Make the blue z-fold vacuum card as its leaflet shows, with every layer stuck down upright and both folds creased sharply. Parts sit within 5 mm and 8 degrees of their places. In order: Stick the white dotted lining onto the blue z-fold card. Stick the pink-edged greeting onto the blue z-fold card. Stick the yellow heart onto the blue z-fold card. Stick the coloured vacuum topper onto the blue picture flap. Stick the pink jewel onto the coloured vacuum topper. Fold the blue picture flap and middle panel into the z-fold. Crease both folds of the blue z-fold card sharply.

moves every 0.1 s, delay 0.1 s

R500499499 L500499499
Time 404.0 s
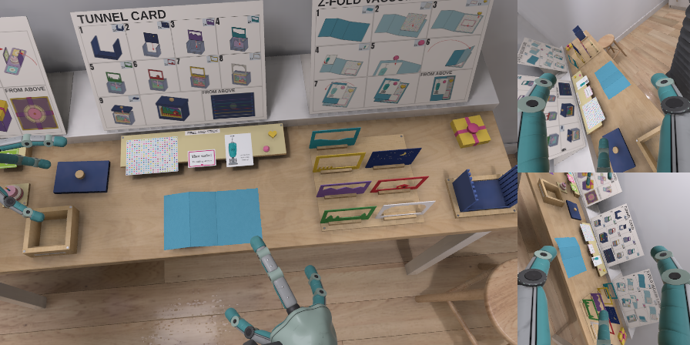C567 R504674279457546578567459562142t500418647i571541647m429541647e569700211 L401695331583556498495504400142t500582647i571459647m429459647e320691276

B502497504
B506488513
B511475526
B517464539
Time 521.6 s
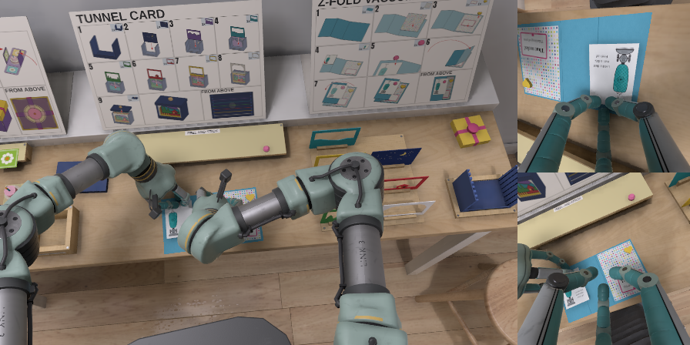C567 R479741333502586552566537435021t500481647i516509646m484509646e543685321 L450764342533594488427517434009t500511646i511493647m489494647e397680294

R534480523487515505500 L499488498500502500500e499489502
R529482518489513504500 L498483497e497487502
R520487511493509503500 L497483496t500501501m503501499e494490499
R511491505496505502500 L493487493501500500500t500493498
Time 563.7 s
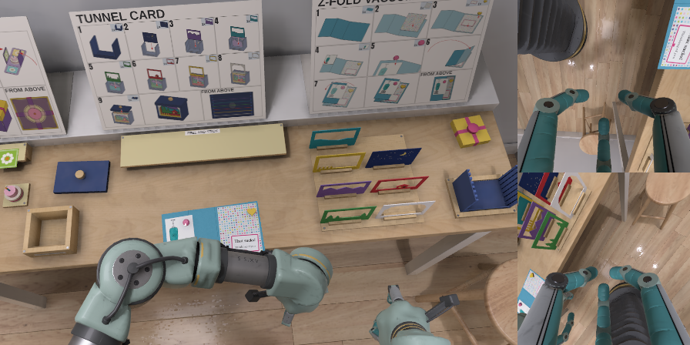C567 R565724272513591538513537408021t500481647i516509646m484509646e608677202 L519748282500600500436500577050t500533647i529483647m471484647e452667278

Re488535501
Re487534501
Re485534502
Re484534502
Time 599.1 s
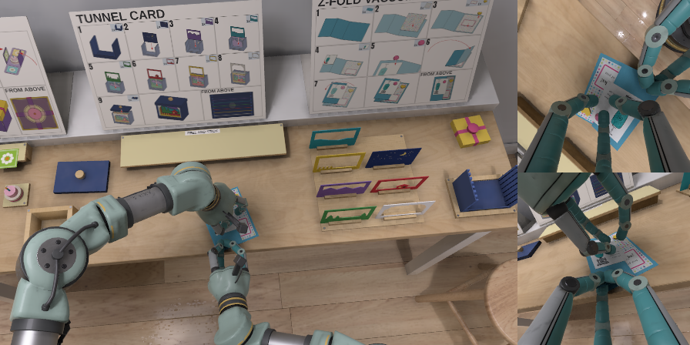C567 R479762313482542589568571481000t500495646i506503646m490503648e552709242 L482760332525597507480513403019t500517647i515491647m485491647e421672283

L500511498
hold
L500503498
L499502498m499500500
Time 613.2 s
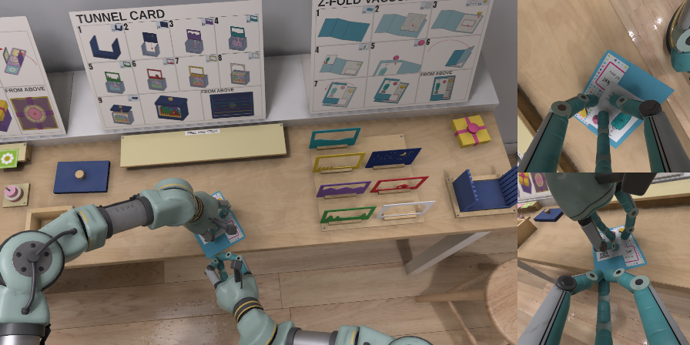C567 R478759303459553574580559503003t500490647i508505646m492505647e561692245 L474764330526595515504515401020t500518647i515491647m484490647e412672283

Lm488496505
Lt500511504
Lt500511504
Lm488497504
hold
Lt500510504
Lm488497504
Lt500510503
Lt500509503m488498504
hold
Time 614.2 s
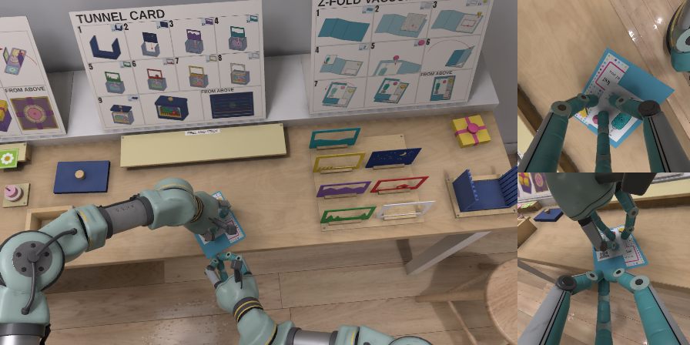C567 R478759303459553574580559503003t500490647i508505646m492505647e561692245 L474764330526595516504515401019t500517647i515491647m484490647e412672283

R499500501
R499500502
Lm489498504
R500500501
Lt500508504
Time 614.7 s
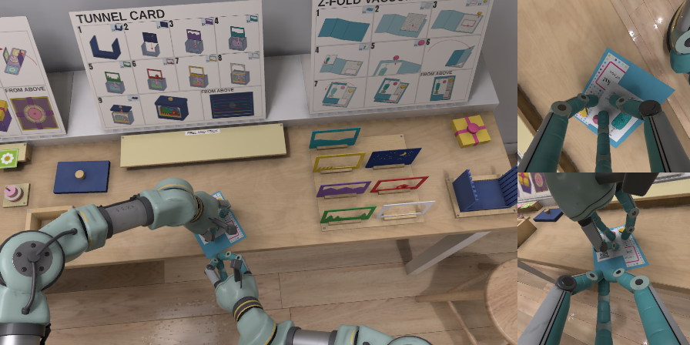C567 R478759304459553574580559503003t500490647i508505646m492505647e561692245 L474764330525595516504515401019t500518646i515491647m484490647e412672283

Lm489499504
Lt500507504
hold
Lt500508503
Lm489500504
hold
hold
hold
Lm489500504
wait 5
Lt500507503m489501503
hold
hold
Lm489501504
hold
hold
Lm489502504
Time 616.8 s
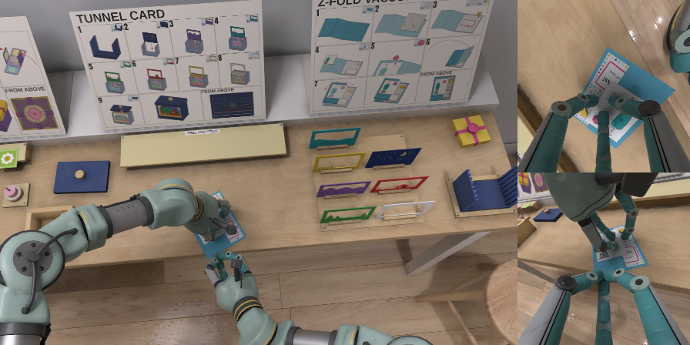C567 R478759304459553574580559503003t500490647i508505646m492505647e561692245 L474764330525595516504515401018t500517646i515491647m485491646e412672283

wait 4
Lt500508504
hold
hold
Lt500508504
hold
hold
Lm488502504
hold
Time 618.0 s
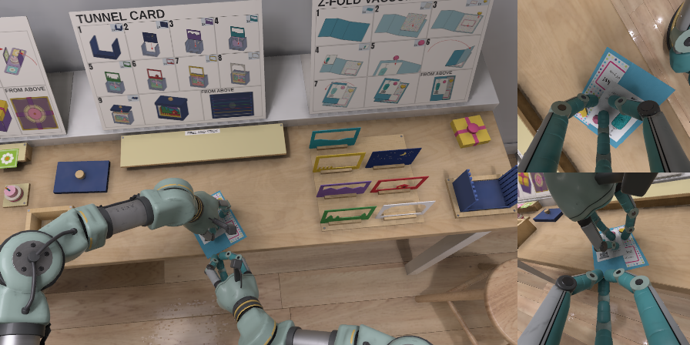C567 R478759304459553574580559503003t500490647i508505646m492505647e561692245 L474764330526595516503515401018t500516646i515491647m485491647e412672283

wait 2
L498513496m488502504
L499509497
L500506497
L501503498t500509503
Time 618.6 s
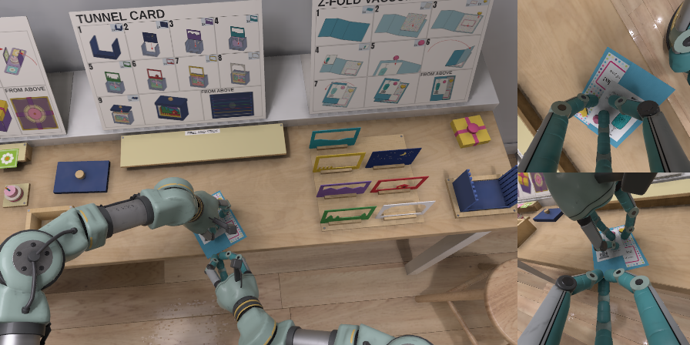C567 R478759304459553574580559503003t500490647i508505646m492505647e561692245 L474764331525596515503515401018t500517647i515491647m485492647e412672283

L504503499500503500500
L508503501500506500500
L511504502500509500500
L513505504500510500500t500503501m492498502
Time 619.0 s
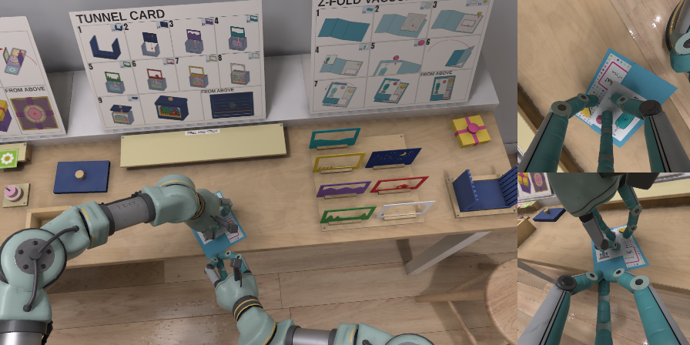C567 R478759304459553574581559503003t500490647i508505646m492505647e561692245 L475763332525596514498515401024t500522649i515491647m479497648e413673283

L514506504499510499500t500501500m496494502
L514506505499510499500t500499499m498492502
L513505505500510499500t500498499m499492502
L511505504500509500500t500498500m498494502
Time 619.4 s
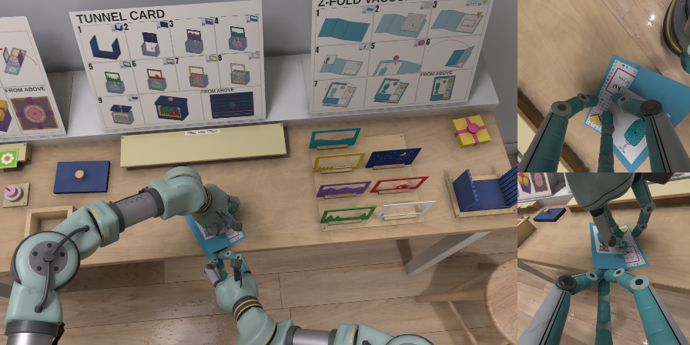C567 R478759304459553574581559503003t500490647i508505646m492505647e561692245 L480764334527596510486514402024t500521648i515491647m480493648e418677283

L507503501500506500500t500498500m498496502
L504502499t500498500m499496502
L502499498m499495502
L501495498t500499499m499496501
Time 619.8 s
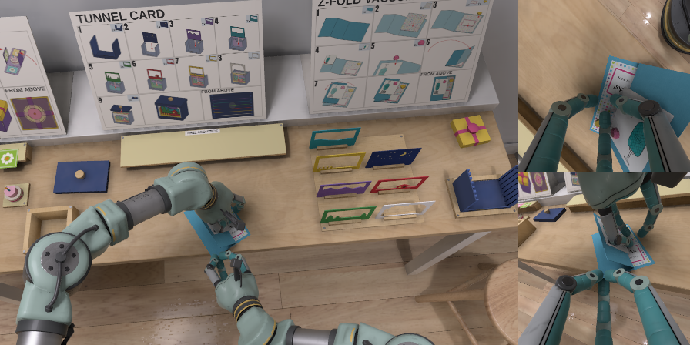C567 R478759304459553574581559503003t500490647i508505646m492505647e561692245 L482764335527596509481514403021t500519647i515491647m483491648e420679283

L500492498m499497501
L500488499t500499499m500498500
L500482498m502502499
L500478498m503503498
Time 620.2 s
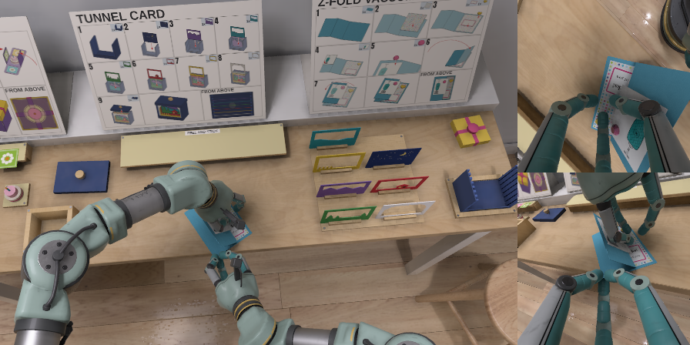C567 R478759304459553574581559503003t500490647i508505646m492505647e561692245 L482762335528596509481514403022t500518646i515491647m482488648e420677283

L500474498
L500473498
L500475498e501486501
L500478499e501487500
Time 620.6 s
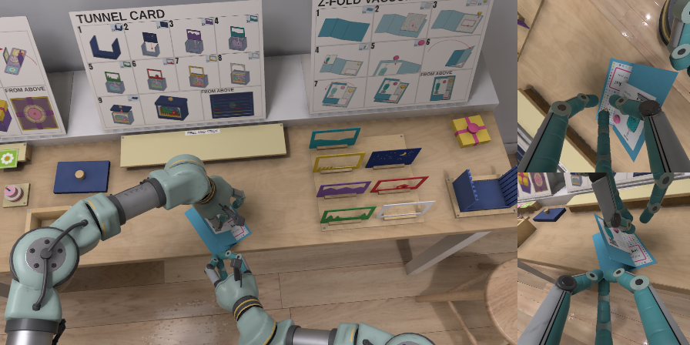C567 R478759304459553574581559503003t500490647i508505646m492505647e561692245 L482753334528596509481514403019t500518646i515491647m484491647e418672283

L500485499
hold
hold
hold
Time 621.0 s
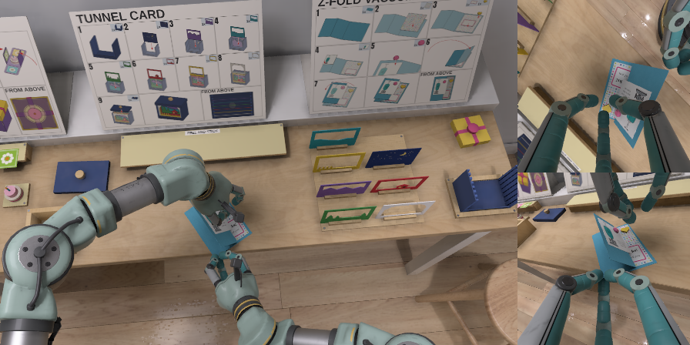C567 R478759304459553574581559503003t500490647i508505646m492505647e561692245 L482749335528596509481514403019t500518646i515491647m485491647e417668283

R504498488 Lt500496500i496503500m504502500
R508497477 L501499497i495503500m504503500
R513496466 L504501490500495501500t500496500m504503500
R515496463 L508503482499489502500t500496500i496503499m505503500
R514496464 L512506474499483504500t500496501
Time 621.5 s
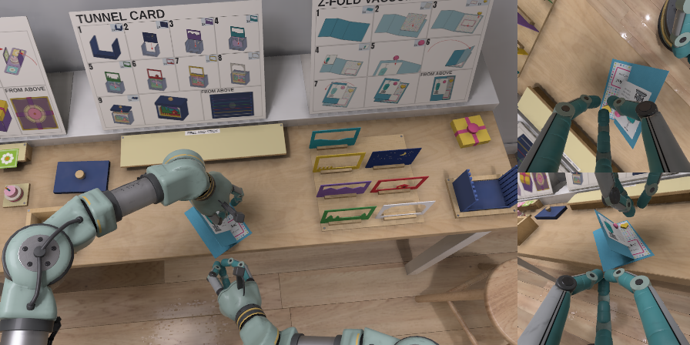C567 R480759298459553574581559503003t500490647i508505646m492505647e564693243 L482749334527596509483514403011t500514646i511493647m488493647e417668283

R512496470 L513508470498480504500t500497498i494503497m505503497
R507497480 L510512471498481504500t500498500i499500500m502501500
L504515475498485503500e508502500
R500499496 L498518481499491502500i501499501
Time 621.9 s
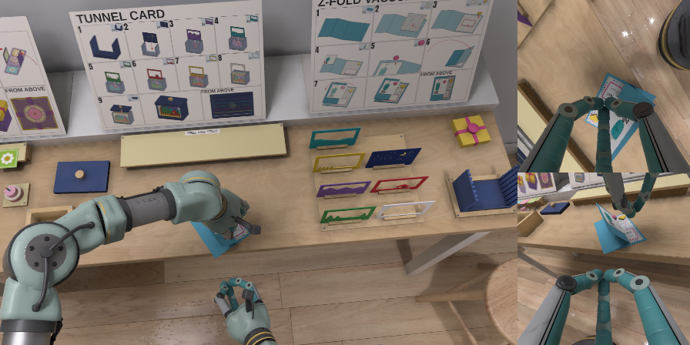C567 R484758288459553574580559503003t500490647i508505646m492505647e571695239 L486753324520597513505512401002t500510646i507496646m492496646e422662283

L494518486
L492515491
L492511493e492513500
L493509494e492514500
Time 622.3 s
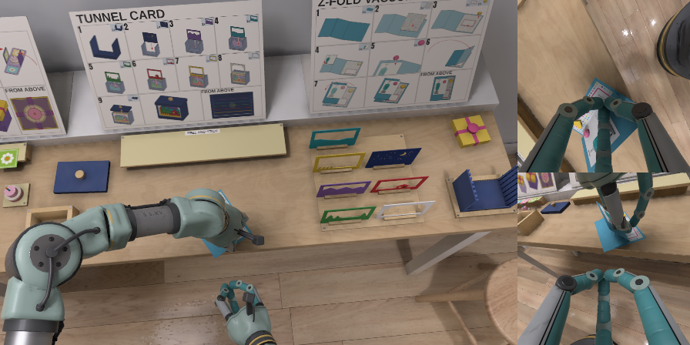C567 R484758287459553574581559503003t500490647i508505646m492505647e571695239 L484759320518597513510511401003t500510647i508495646m492495647e420666283

L495509495e493515500
L496509496e498513500
L497509497e499514500
L499505498e501509500
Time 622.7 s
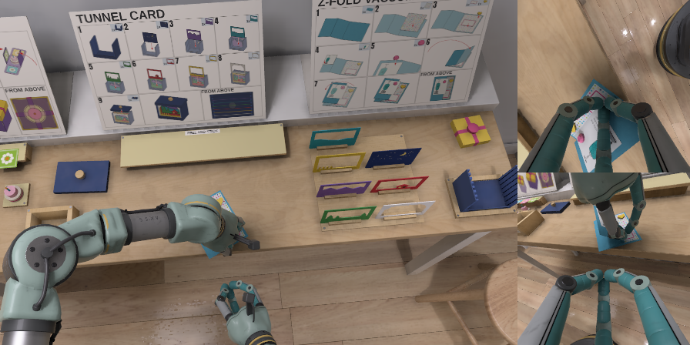C567 R484758287459553574581559503003t500490647i508505646m492505647e571695239 L483763319518597513510511401003t500510647i508495646m492495647e418669283

L499502498
hold
hold
hold
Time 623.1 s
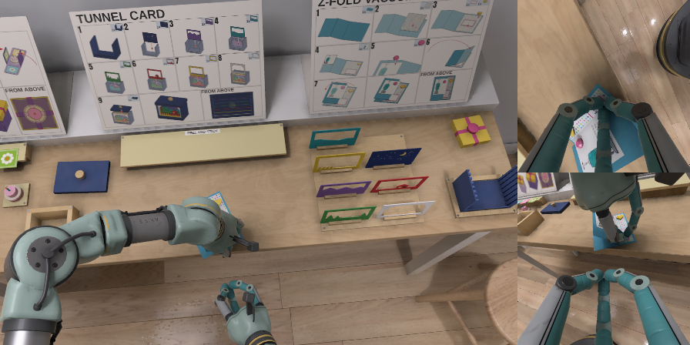C567 R484758287459553574580559503003t500490647i508505646m492505647e571695239 L482764319518597513510511401002t500510647i508495646m492495647e417670283

L500499499
hold
R500498498
hold
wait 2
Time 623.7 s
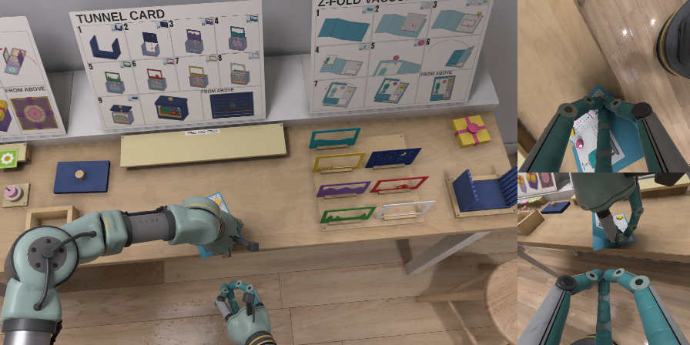C567 R484758287459553574581559503003t500490647i508505646m492505647e571695239 L482764319518597513510511401002t500510647i508495646m492495647e417670283

hold
hold
hold
hold
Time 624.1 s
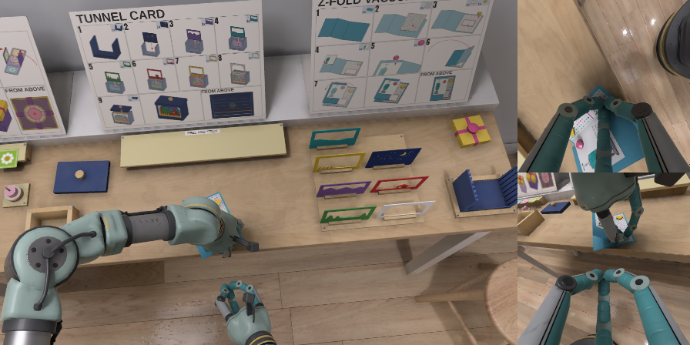C567 R484758287459553574580559503003t500490647i508505646m492505647e571695239 L482764319518597513510511401002t500510647i508495646m492495647e417670283

hold
hold
hold
hold
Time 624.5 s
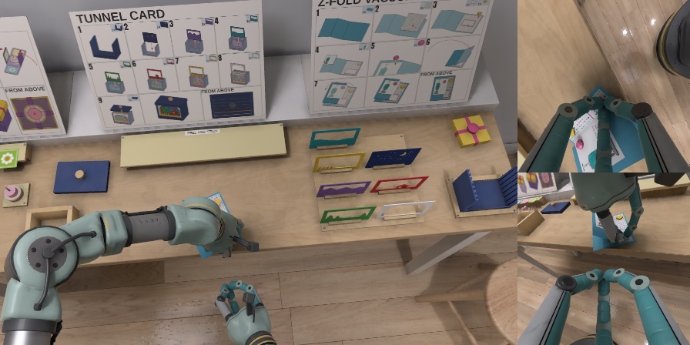C567 R484758287459553574580559503003t500490647i508505646m492505647e571695239 L482764319518597513510511401002t500510647i508495646m492495647e418670283

hold
hold
hold
hold
